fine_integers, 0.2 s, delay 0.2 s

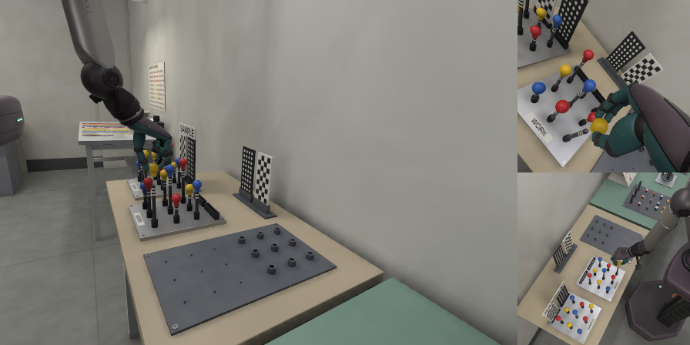R 391 175 1014, 1 0 -100, 87 49 0, 20, tips 15 29 124, 24 63 126, 6 64 125, -10 43 56, -22 42 51. Base. Camera 369 -553 1208, 40 87 -27, 91 -40 8
39132,17502,101392,15846,27063,28,1965,1477,2909,12419,2365,6316,12557,611,6431,12495,-1003,4310,5582,-2186,4178,5086,0,0,0

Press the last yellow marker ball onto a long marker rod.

39056,17612,99936,15856,27062,24,485,1781,5402,11519,2216,4920,12055,582,5342,12075,-1016,4338,5568,-2149,4177,5081,-9,-15,-1
